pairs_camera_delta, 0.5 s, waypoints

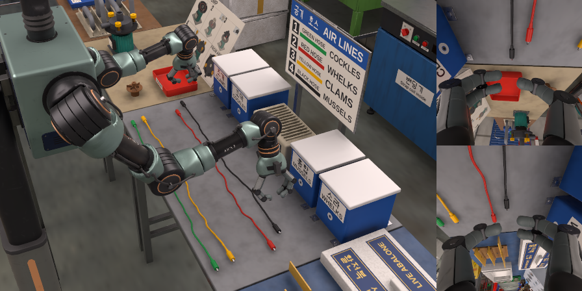R 168 154 1560, 16 89 42, 91 -30 30, 22, tips 0 -20 129, 12 19 130, -12 19 130. L -133 -248 2054, -8 55 83, -93 26 -26, 22, tips 0 20 129, 12 -19 130, -12 -19 130. Base. Camera 1202, 0 -78 -62

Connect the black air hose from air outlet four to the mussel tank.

R: position x=+1 y=+63 z=+42 rotation rx=-1.1 ry=-0.1 rz=-0.2 thumb thumb_x=+0 thumb_y=+0 thumb_z=-1 index index_x=+0 index_y=+0 index_z=+0 middle middle_x=+0 middle_y=+0 middle_z=+0 | L: position x=-2 y=+66 z=+53 rotation rx=-1.6 ry=-2.1 rz=-2.9 grip=+1 thumb thumb_x=+0 thumb_y=+0 thumb_z=+0 index index_x=+0 index_y=+0 index_z=+0 middle middle_x=+0 middle_y=+0 middle_z=+0 | base forward=+0 left=+0 turn_left=+0.0
